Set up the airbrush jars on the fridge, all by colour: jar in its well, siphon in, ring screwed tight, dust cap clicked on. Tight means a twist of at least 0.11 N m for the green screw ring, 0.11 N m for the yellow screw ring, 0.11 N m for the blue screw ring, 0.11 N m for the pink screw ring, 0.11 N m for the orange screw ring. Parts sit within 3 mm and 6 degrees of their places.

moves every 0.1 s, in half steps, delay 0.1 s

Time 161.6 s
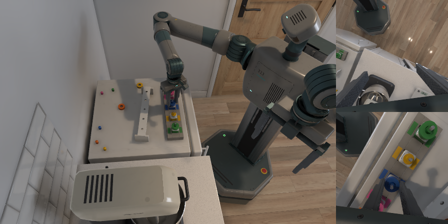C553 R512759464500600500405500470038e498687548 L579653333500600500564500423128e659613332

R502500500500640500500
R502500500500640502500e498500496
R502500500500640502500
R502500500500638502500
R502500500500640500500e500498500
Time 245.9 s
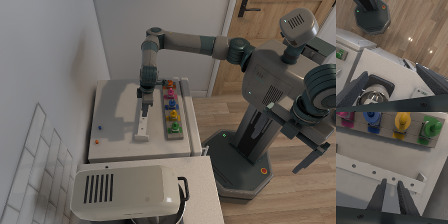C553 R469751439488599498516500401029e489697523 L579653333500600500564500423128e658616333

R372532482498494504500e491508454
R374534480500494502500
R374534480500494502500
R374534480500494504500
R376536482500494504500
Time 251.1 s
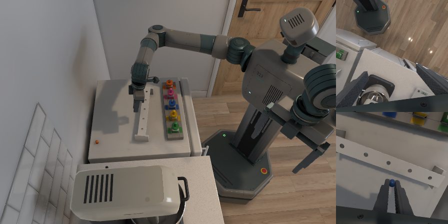C553 R471752451485599497516499401014e493697536 L579653333500600500564500423128e658616333

R625476544502506496500
R625480542502506496500
R623480542502506496500
R621482540500506498500
R611486538500506498500
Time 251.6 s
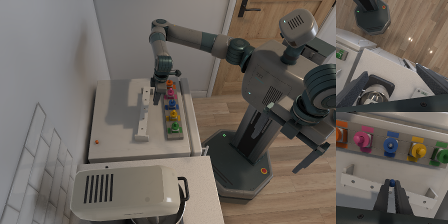C553 R497748459485599498512500401014e496694544 L579653333500600500564500423128e658617333

R595490534500506498500
R572496525
R550502517
R528502508
hold
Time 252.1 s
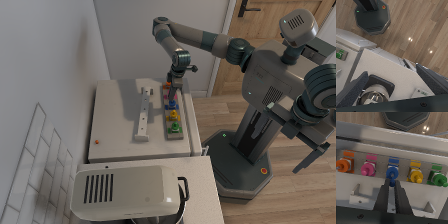C553 R511748464486599498509499400014e497694546 L579653333500600500564500423128e658617333

hold
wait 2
R502500500
R504504498
R504508498
R504512500
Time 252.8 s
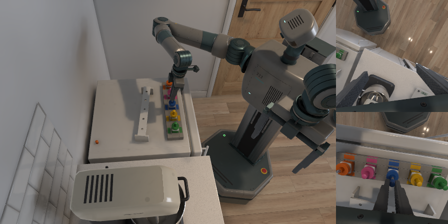C553 R512748464486599498509500400014e497694545 L579653333500600500564500423128e658617333

R502512500
R502512500
R502512500
R502514500
R502514500
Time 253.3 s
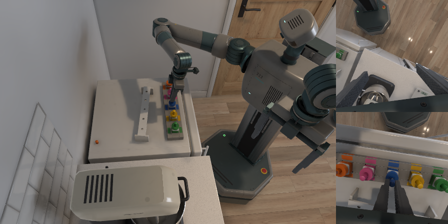C553 R512751464486599498509500400014e497695546 L579653333500600500564500423128e658617333

R502512500
R502512500
R504512502
R504512500
R502514500
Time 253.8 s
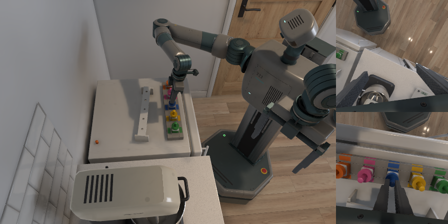C553 R512754464486599498509499400014e497696546 L579653333500600500564500423128e658617333

hold
hold
R504504500
R504498500500502500510
hold
R502496500
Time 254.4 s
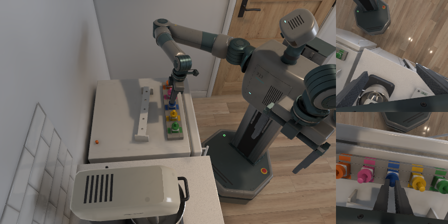C553 R512754464486599498509500400024e497697546 L578653333500600500564500423128e658617333

R502494502500500500500
R502492502
R502484500
R500470498
R492458494
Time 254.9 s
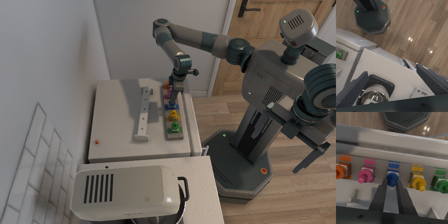C553 R511752464486599498509500400024e497696546 L579653333500600500564500423128e658617333

R480452488500498502500
R450462471500496502500
R423480455500494504500
R401498442500494504500e481502460
R391508436500494506505e481502454
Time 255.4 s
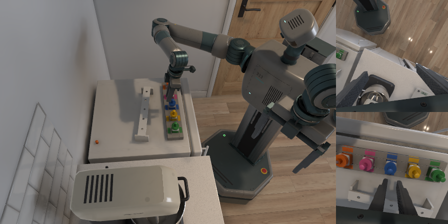C553 R500746458485599498512500401024e495694541 L579653333500600500564500423128e658617333

R387514434498494508500
R387516434498494508500
R387520436
R387522436498496506500
R387526436498494506500
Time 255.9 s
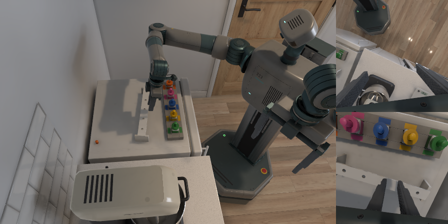C553 R478749445482598497515500401029e491696530 L579653333500600500564500423128e658617333

R387528434498494508500
R387528434498494508500
R387530434498496508500
R387530436500496508500
R387532436500494508500
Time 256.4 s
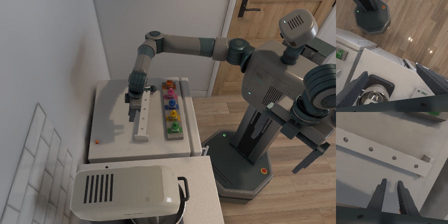C553 R453755431480598496519499402029e488699515 L579653333500600500564500423128e658617333

R387532434498494508500
R389532434498494508500
R389534436498494508500
R393534438498494508500
R401534444498494508500
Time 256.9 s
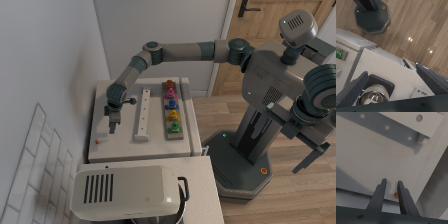C553 R429762418477597494523500403029e487702494 L579653333500600500564500423128e658617333

R415530451498496508500
R439524463498496508500
R460518477
R480510490
hold
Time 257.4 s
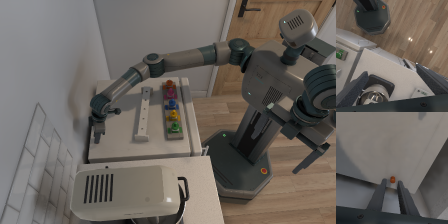C553 R414769409474596493526499403029e489703478 L579653333500600500564500423128e658616333

hold
hold
R502498500
hold
R504504500
R506512500
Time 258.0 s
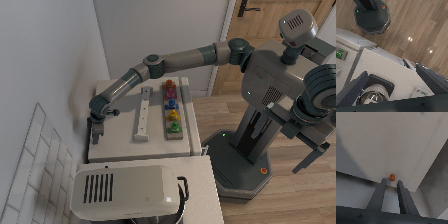C553 R414769409473596492526500403029e489704478 L579653333500600500564500423128e658617333

R506520500
R504522502
R502518502
R502510502
hold
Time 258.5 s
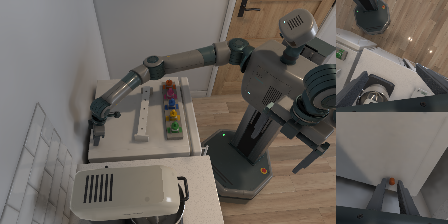C553 R414774409473596493526500403029e489706478 L579653333500600500564500423128e658617333

hold
R504496500500500500478
hold
hold
hold
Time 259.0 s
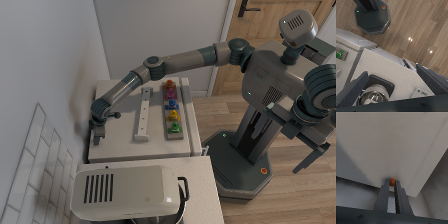C553 R414774409473596493526500403014e489706478 L579653333500600500564500423128e658617333

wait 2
R502484502
R506470504
R520458518500494500500
R537454537500490500500
R555456555500484500500
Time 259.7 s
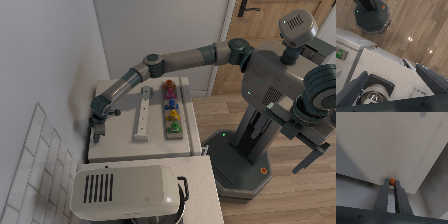C553 R417767412473596492529500404014e488704484 L579653333500600500564500423128e658617333

R567458569500478498500
R575464575500476498500
R579468577500476498500
R583472579500476498500
R585474581500478498500
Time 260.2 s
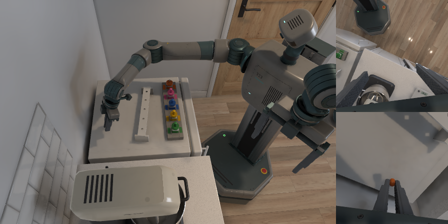C553 R433760428474596487545500411014e487701510 L579653333500600500564500423128e658617333

R587474584500478496500
R587476584500478496500
R587476584502478496500
R587478586502480498500e530486599
R589480586502480498500e536482603
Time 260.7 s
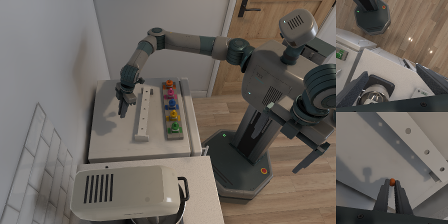C553 R449756443477596484557500418014e492699534 L579653333500600500564500423128e658617333

R589480586500480498500
R591480586500480498500
R589480586500482498500
R589482586500482498500
R589482586502480498500
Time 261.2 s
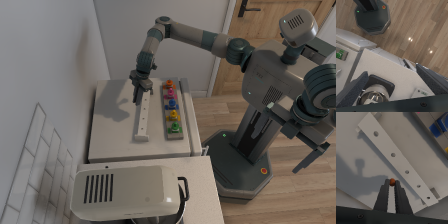C553 R467752461479596481567500426014e503696556 L579653333500600500564500423128e658616333

R589482586502480498500
R589484584502480498500
R589484584500480498500
R587484584500478498500
R587486584500478498500
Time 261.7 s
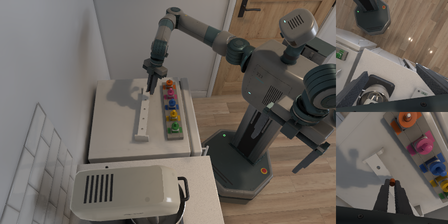C553 R487748481482596478579500438014e518693576 L579653333500600500564500423128e658617333

R585488581500476498500
R583488579500476498500e595490574
R581488575500476498500e599494570
R573492567500478498500e591498558
R563496559500480498500
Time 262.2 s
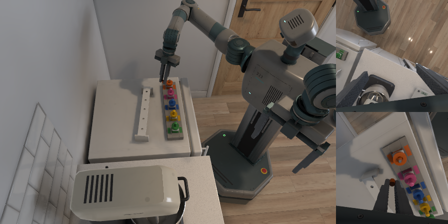C553 R503746497487596475588500452014e540691592 L579653333500600500564500423128e658617333

R547498545500484500500
R533500531500490500500
R520502516
hold
hold
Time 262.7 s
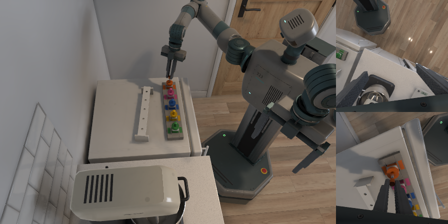C553 R508747502489596474591499458014e550690597 L579653333500600500564500423128e658617333

hold
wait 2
R502500500e494508496
R502502502e494518496
R500506502e494524498
R502510502e494520496
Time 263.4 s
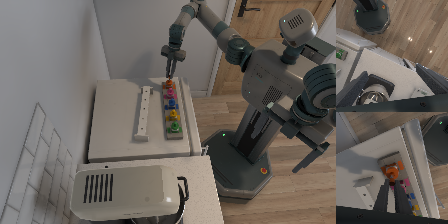C553 R508747502489596474591499458014e550692597 L579653333500600500564500423128e658617333

R502512500e494512498
R504514500e494508498
R504512498e496508498
R502512500e496512498 Le496504500
R502512500e498510498
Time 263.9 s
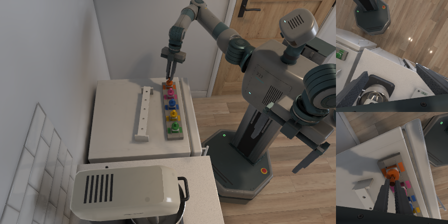C553 R508750502489596474591499458014e549695597 L579653333500600500564500423128e658617333

R502512500e496512498 Le496502498
R504512500e498512498
R504512500e498514496
R502512500e496512496
R502514500502500500500e496510500
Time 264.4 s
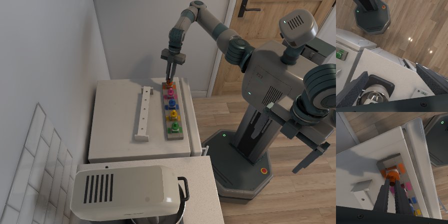C553 R508753502488596474591500458014e550697597 L579653333500600500564500423128e658617333

hold
hold
hold
hold
hold
R502504502
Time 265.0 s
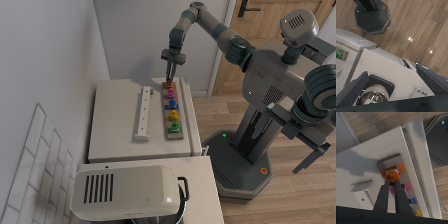C553 R508753502488596474591500458014e549698597 L579653333500600500564500423128e657617333

R502498502500500498510
hold
hold
R504494500
hold
R504484498
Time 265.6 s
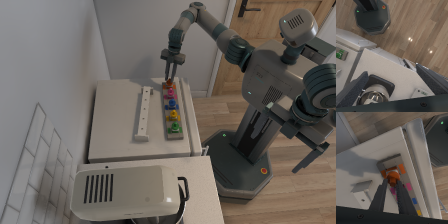C553 R508753502489596474591499458024e550698597 L579653333500600500564500423128e658617333

R502470498
R502444498504500500500
R500420494506500498500e450494473
R500408484512500494500
R498406474518498492500
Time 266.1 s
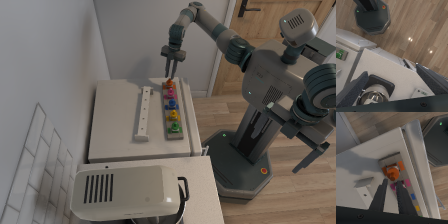C553 R508741501490597477591500457024e543697594 L579653333500600500564500423128e658617333

R497412466524498488500
R495420460526500488536
R497436462526500488500
R499454468522500490500
R500474478518500492500
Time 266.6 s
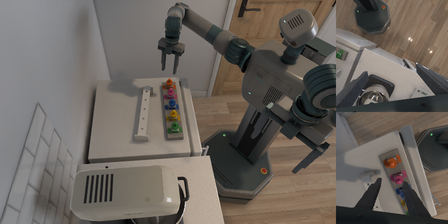C553 R506726494498600494591500458060e519690576 L578653333500600500564500423128e658617333

R502490486512500494500
R502498494
hold
hold
hold
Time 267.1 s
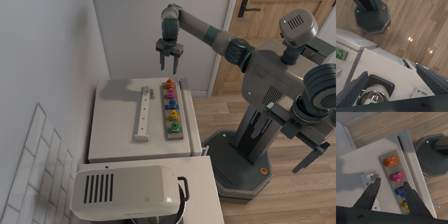C553 R506725492501600500591499458060e514688571 L579653333500600500564500423128e658617333

hold
hold
hold
hold
hold
